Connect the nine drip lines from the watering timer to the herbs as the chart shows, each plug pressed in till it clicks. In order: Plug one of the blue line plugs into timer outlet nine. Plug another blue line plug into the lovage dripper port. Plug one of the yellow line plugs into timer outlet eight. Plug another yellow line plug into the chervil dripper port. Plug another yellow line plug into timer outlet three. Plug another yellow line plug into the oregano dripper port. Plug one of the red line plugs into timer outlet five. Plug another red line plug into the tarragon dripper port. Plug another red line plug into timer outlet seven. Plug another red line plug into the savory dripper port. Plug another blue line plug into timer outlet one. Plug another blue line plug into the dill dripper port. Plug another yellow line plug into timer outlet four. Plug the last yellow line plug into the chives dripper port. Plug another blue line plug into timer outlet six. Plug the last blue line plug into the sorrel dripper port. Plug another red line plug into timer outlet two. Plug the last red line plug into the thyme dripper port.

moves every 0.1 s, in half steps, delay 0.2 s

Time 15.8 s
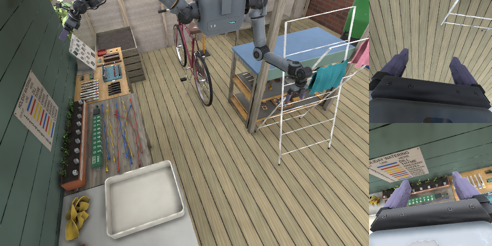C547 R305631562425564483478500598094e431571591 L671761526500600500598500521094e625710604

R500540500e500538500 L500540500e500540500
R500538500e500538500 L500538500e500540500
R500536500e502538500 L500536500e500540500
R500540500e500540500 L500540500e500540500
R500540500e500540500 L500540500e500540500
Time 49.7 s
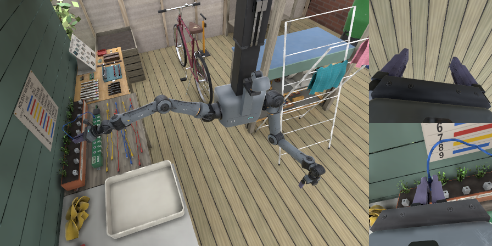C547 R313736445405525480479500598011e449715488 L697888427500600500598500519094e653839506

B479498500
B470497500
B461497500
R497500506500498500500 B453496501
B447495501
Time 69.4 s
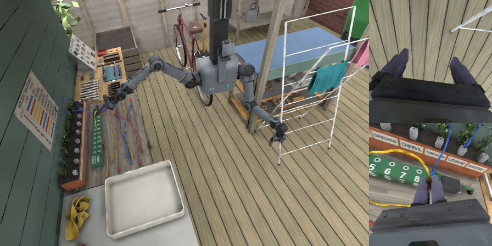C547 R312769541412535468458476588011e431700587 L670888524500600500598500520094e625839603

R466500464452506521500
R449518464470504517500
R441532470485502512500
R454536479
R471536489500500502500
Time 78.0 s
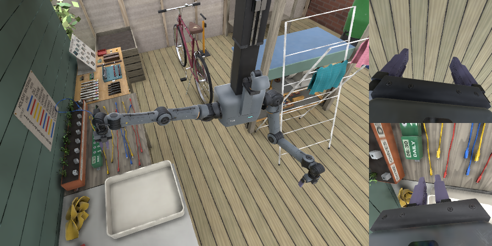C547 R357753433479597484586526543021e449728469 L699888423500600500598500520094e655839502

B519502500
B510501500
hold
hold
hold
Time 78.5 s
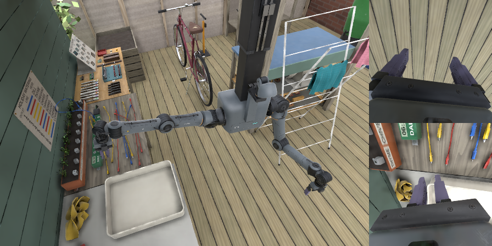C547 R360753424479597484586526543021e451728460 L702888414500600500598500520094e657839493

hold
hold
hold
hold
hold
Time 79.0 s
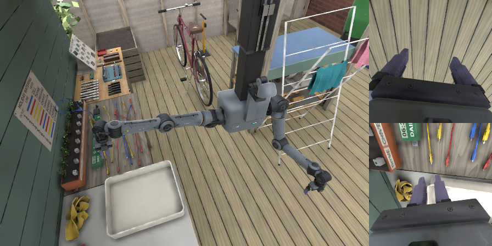C547 R360753424479597484586526543021e451728461 L702888414500600500598500520094e657839493

R496520500e502492502
R490544497e503488506
R484572496
R480590498
R482580498
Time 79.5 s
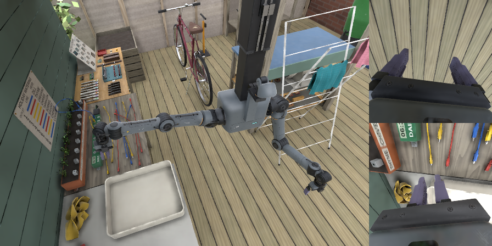C547 R358762424479597484586526543021e451727462 L702888414500600500598500520094e657839493

R486554499
R492526497
hold
hold
hold
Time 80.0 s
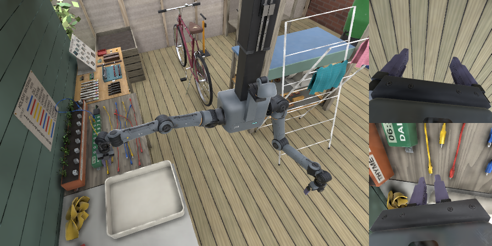C547 R355775423479597484586526543021e449731462 L702888414500600500598500520094e657839493

R498512502500504500500
R494526499500508498500
R488546499500510498500
R484558498500512498500
R484558498500510498500
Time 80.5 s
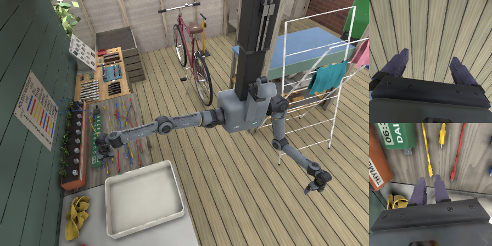C547 R353781423480597485589525539021e448735461 L702888414500600500598500520094e657839493

R486550499500508500500
R490538497
R494526495
R496516498
R498510500
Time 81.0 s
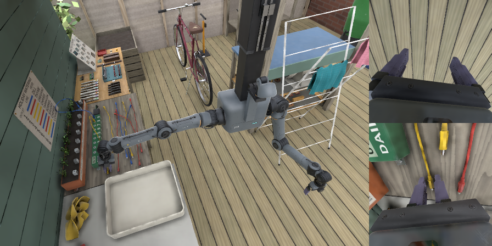C547 R350794423479597487591524534021e446744461 L702888414500600500598500520094e657839493

hold
hold
R498506500500500500478
hold
hold
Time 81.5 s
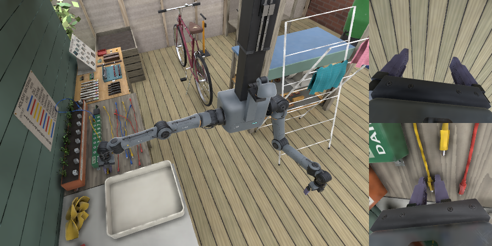C547 R350794423480597487591524533022e446744461 L702888414500600500598500520094e657839493

hold
hold
hold
hold
hold
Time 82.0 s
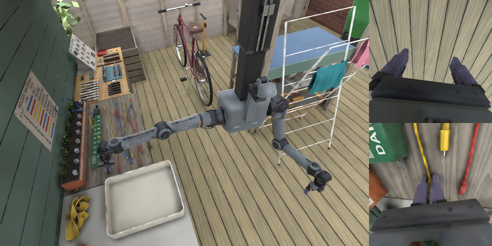C547 R350794422479597487591524533011e446745461 L702888414500600500598500520094e657839493

R502496500
R504486502
R503466506502496504500
R499450512505490511500
R486440517508478523500
R473436523513468534500
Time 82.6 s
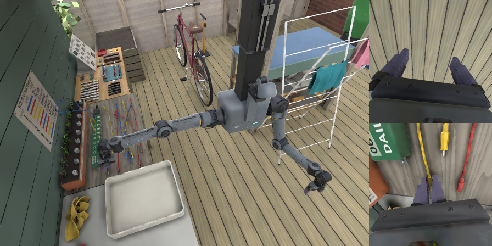C547 R350786424474596487587529539011e447738461 L702888414500600500598500520094e657839493

R465432530517460544500
R458430532521452550500
R456428532523450553500
R455430529522452555500
R455428529526456555500
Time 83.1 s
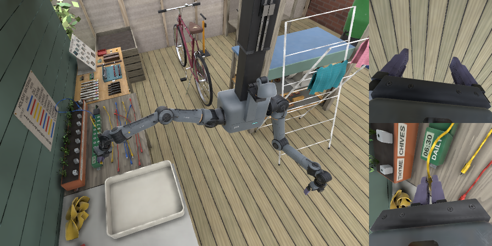C547 R340769431444581485550548572011e452717474 L702888415500600500598500520094e657839493

R457428528532462556500
R459426528536468556500e525462513
R459428528540472557500
R461428526540474555500
R464432516539476552500
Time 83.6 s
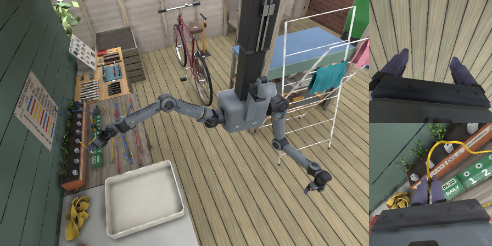C547 R327747440413545480493527596011e458706483 L702888414500600500598500520094e657839493

R469446489532480544500
R476464459523486533500
R483482430512492517500
R491496417505496507500
R495502433
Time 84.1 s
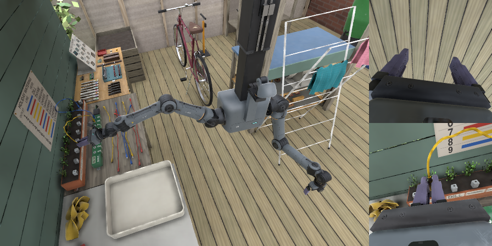C547 R321736433406522475475501597011e457709476 L702888415500600500598500520094e657839493

R496502457500500502500
R498502480
hold
hold
hold
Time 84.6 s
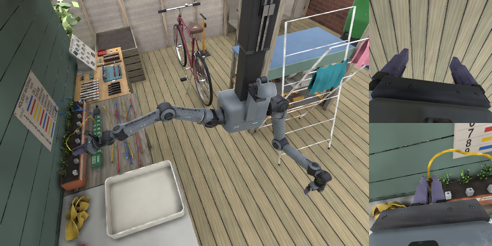C547 R320737422406521475474500597011e455714470 L702888415500600500598500520094e657839493

hold
B497500500
B488499500
B477498500
B466497500
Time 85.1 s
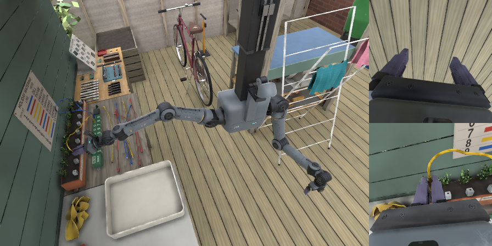C547 R320736423406521475474500597011e455714472 L702887415500600500598500520094e657839495

B457496499
B448496499
B442495499
B438495500
B436495500
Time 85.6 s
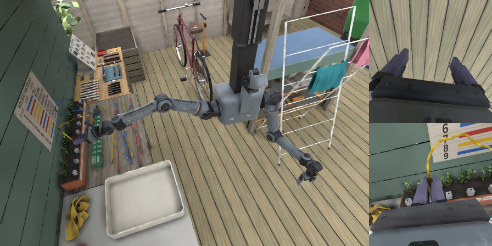C547 R311736452405521475475500597011e447714496 L693888443500600500598500520094e649839519

B436494499
B438494499
B442495500
B447496500
B455496499
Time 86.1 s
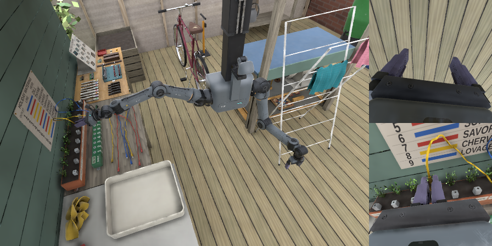C547 R301736486405521475475500597011e437714530 L683888477500600500598500520094e640839552

B465497499
B475498500
B486499500
hold
hold
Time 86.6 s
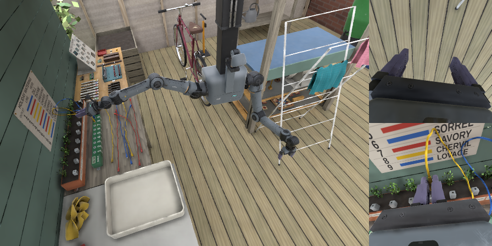C547 R297736501405521475475500597011e432714548 L679888492500600500598500520094e635839569

hold
R500500500
hold
hold
hold
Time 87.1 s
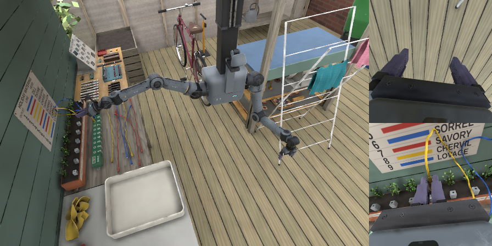C547 R297737500405521475475500597011e432714547 L679888490500600500598500519094e635839569

hold
hold
hold
R491510511500500504500
R477524526497500508500
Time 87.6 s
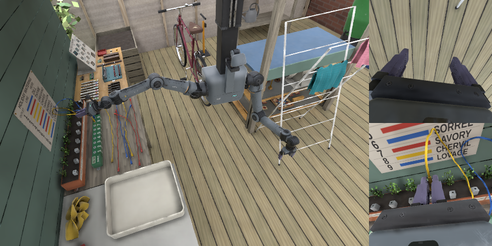C547 R297737501405521475475500597011e432714547 L679888490500600500598500520094e635839569

R461544542497500512500
R448556555496500518500
R442564550496500518500
R446560536497500514500
R458550518
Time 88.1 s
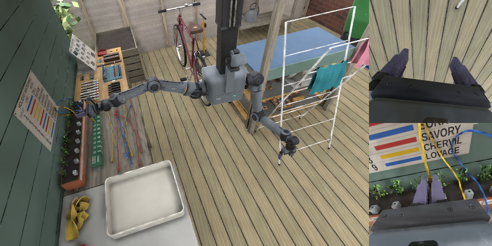C547 R286749512404509475475500597011e424727552 L679888491500600500598500519094e635839569

R472540503
R486526501500500502500
R496516500
R500506500
hold
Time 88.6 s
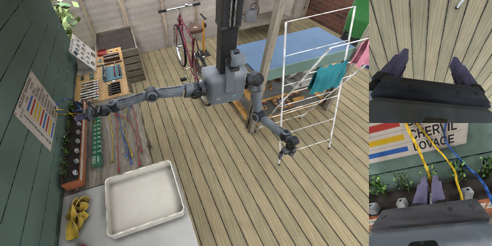C547 R279759514403505475475500597011e419745551 L679888490500600500598500520094e635839569

hold
hold
R500504498
R502510498
R502510498
R502508498
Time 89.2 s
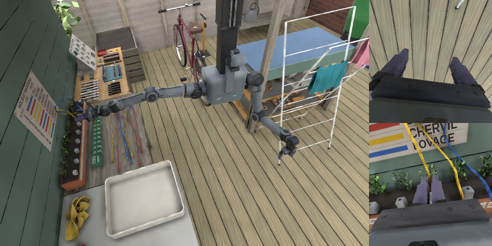C547 R279759514403505475475500597011e419745551 L679888490500600500598500520094e635839569

R502512500
R504520500
R506528503
R508536503
R508538503
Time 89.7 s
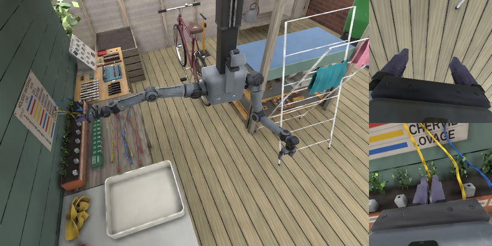C547 R279761513403504475475500597011e419744552 L679888490500600500598500519094e635839569

R508540503
R508532503
hold
hold
R504518502500500496500
R500506502500500500510
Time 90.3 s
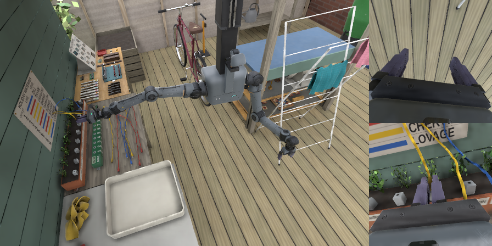C547 R279763513403502475475500597011e419744552 L678888490500600500598500520094e635839569

R500504502
hold
hold
R500502502
hold
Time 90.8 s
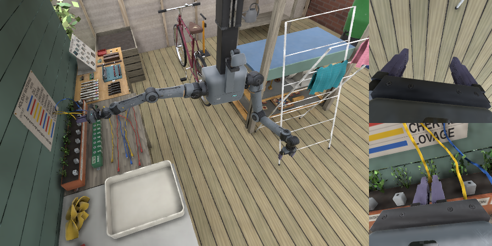C547 R279763514403502475475500597021e419746552 L679888490500600500598500519094e635839569

R502500500
R508496501
R518490504
R535474508
R551458511498500498500
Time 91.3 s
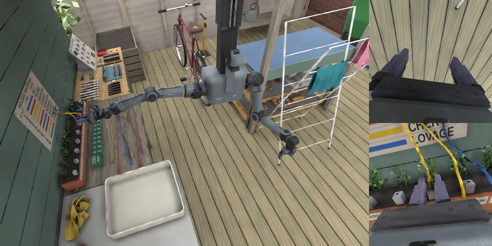C547 R281763514403502475475500597021e420740552 L679888490500600500598500519094e635839569

R559450510491500487500
R562454505485502474500e548396519
R557472494474502459500
R554494482464504444500
R553508477459504435500
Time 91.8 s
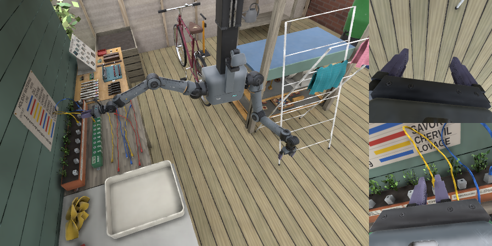C547 R296752516404513475476512596021e430713558 L679888491500600500598500520094e635839569

R553512473459504433500
R553514471459506433500
R553514471459508433500
R555520474465518434500
R555528478475528437500
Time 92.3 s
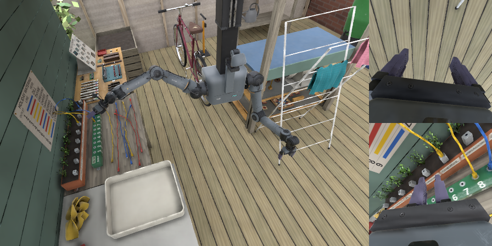C547 R312755509427559464507558581021e432709567 L679888490500600500598500519094e635839569

R555540478484538438500
R556550480495546437500
R558552480499550438500
R556550480500550440500e490560402
R554548482500548442500e487578414
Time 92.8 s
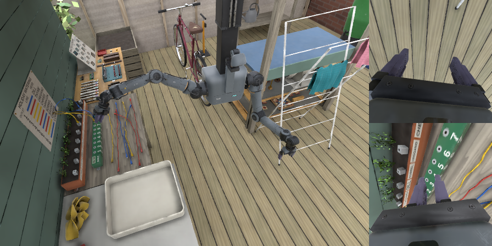C547 R328765503460588475567546557021e430715552 L679888490500600500598500520094e635839569

R548542485502542448500e480590440
R535532490502530462500e483576466
R523520496503518476500
R510510499501510488500
hold
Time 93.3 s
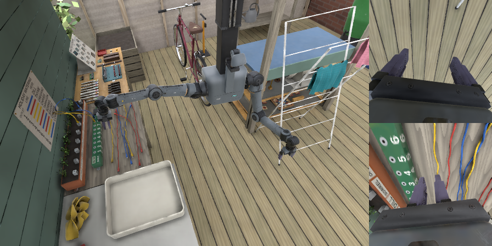C547 R339774499493598484595512529021e426734538 L679888490500600500598500520094e635839569

R500502500
hold
hold
B501500500
B508501500
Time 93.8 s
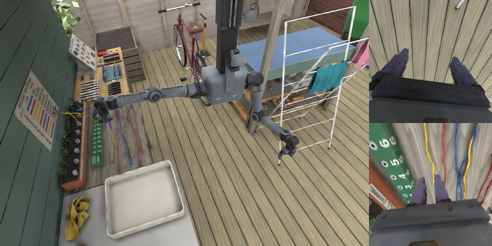C547 R340775499494599484596510528021e426735538 L679888490500600500598500519094e635839569

B520502500
B533503500
B545504500
B554504500
B559505500
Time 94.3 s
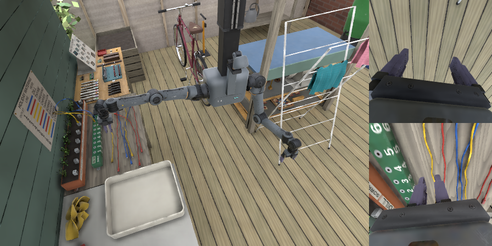C547 R343775487494599484595510528021e430735525 L683888478500600500598500519094e638839556

B559505500
B556505500
B550505500
B541504500
B529502500
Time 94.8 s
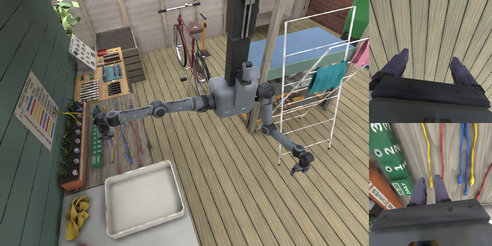C547 R353775453494599484595510528021e439735494 L693887444500600500598500519094e647839526

B515501500
hold
hold
hold
hold
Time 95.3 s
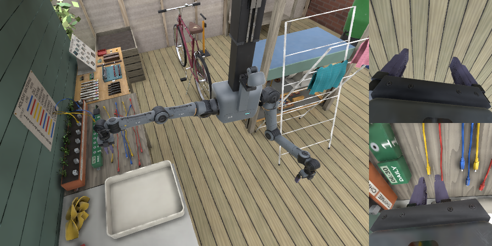C547 R354775449494599485595510528021e441735487 L694888440500600500598500519094e650839518

hold
hold
hold
hold
hold
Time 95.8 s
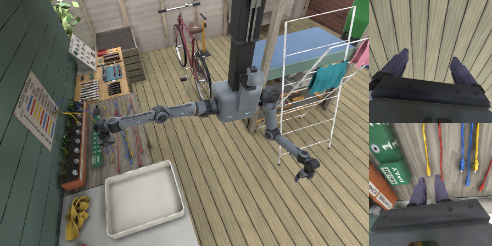C547 R355775448494599484595510528021e441735487 L694888440500600500598500519094e649839518

hold
R498512496500502500500
R494528495500504500500
R492548495500508500500
R491560493498510500500
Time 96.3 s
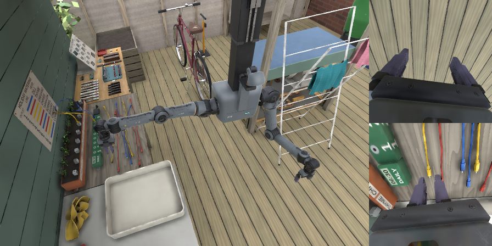C547 R354779447494599485596510526021e441736486 L694888439500600500598500519094e649839518

R491560491498508500500
R493550493500506500500
R495536493500504500500
R496526496
R498518498
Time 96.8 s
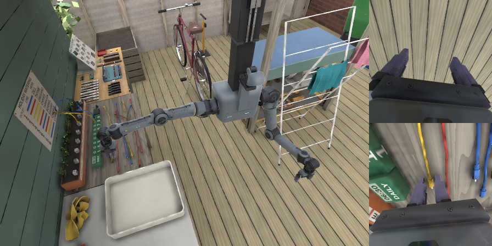C547 R352793445493599484598510520021e439741486 L694888439500600500598500520094e650839518

R500510498
R500506498
hold
R500506498500500500478
hold
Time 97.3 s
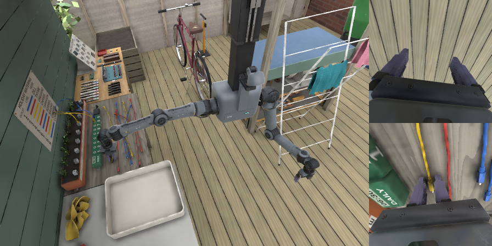C547 R352794445493599485598510520021e439741486 L694888440500600500598500519094e650839518

hold
hold
R498506498498500502500
hold
hold
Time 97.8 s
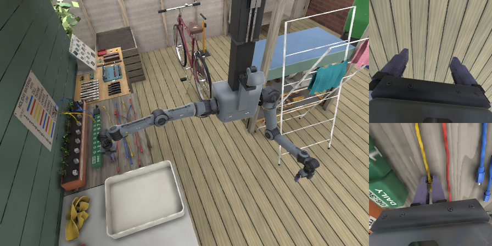C547 R352794445493599485598510520011e439741486 L694888440500600500598500520094e649839518

hold
R498496500
R498484502500498502500
R497466510501494506500
R496456520505488513500
R487458527509476527500
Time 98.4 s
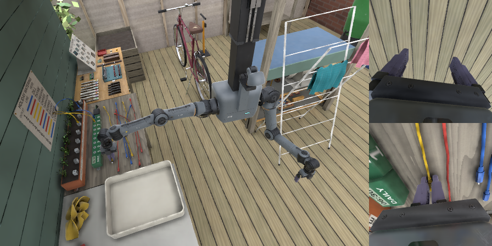C547 R352791446491598485597512522011e440739486 L694888439500600500598500520094e649839518

R478466538514464540500
R473470545517456548500
R471474547519452552500
R469474545518450554500
R467474543520450556500e526440579
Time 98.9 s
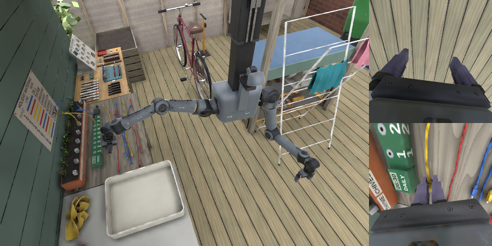C547 R346781456460591487573540556011e444716501 L694888439500600500598500520094e649839518

R467472545526452557500e530448556
R469472545532458558500e531458533
R469470545538464558500
R469468547544470559500
R469468547548474559500
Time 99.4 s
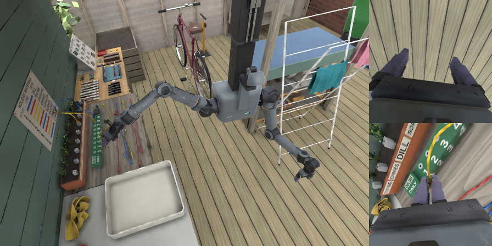C547 R338775468427566483521546586011e452703515 L694888440500600500598500519094e649839518

R469468543546474559500
R458480534539478552500
R445496524530484543500
R434514511517490532500
R430528499506494519500
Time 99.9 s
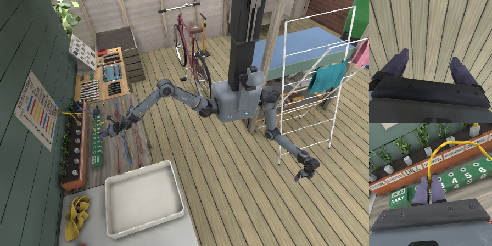C547 R326768479405524482482505598011e451705509 L694888440500600500598500520094e650839518

R444536494503498510500
R466538494
R484528496
R494518497
R500508500
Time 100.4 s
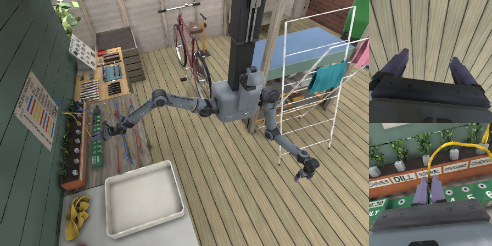C547 R313776478403515480480499598011e441720506 L694888439500600500598500519094e649839518

hold
hold
hold
hold
hold
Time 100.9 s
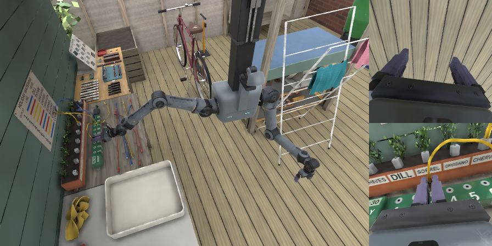C547 R313777478403515480480499598011e441720506 L694888439500600500598500519094e649839518

hold
hold
hold
hold
hold
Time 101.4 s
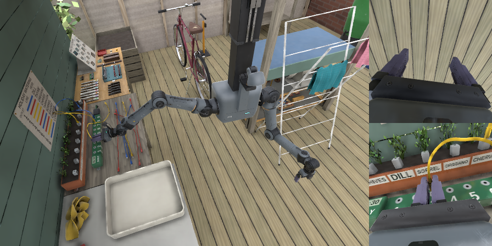C547 R313777478403516480480499598011e441720506 L694888440500600500598500519094e649839518

hold
hold
hold
hold
hold
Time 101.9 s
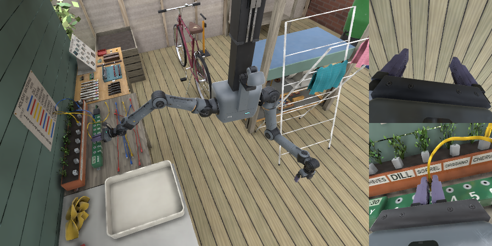C547 R313777478403516480480499598011e441720506 L694888439500600500598500519094e649839518

hold
hold
hold
hold
hold
